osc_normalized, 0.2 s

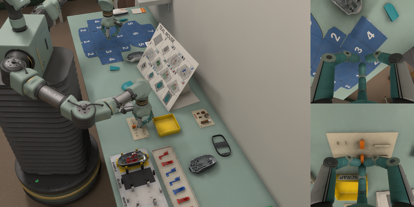R 584 -222 21, 0 0 -100, 21 98 0, 5, tips 0 -12 133, 10 6 133, -7 4 133. L 373 374 132, 0 -1 -100, -8 -100 1, 14, tips 0 15 132, 13 -8 132, -13 -7 133. Base. Camera 634 -1257 1175, 1 72 -70, 100 0 1

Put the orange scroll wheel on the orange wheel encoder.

[0.003, 0.005, 0.025, 0.000, 0.000, 0.000, 1.00, 0.000, 0.000, 0.000, -0.001, 0.000, 0.006, 0.000, 0.000, 0.000, 0.000, 0.000, 0.000, 0.000, 0.000, 0.000, 0.80, 0.000, 0.000, 0.000, 0.000, 0.000, 0.000, 0.000, 0.000, 0.000, 0.000, 0.000, 0.000]
